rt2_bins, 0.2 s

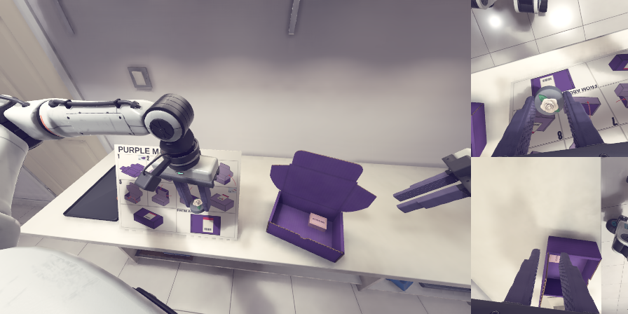R 590 -257 191, 0 44 -90, -100 1 1, 30. L 340 245 190, 8 3 -100, -22 98 1, 42. Base. Head 26 38. Camera 148 38 557, 71 35 -62, 44 -90 0

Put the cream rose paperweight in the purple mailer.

0 128 128 128 128 128 128 195 137 82 128 129 125 116 192 128 128 128 128 128
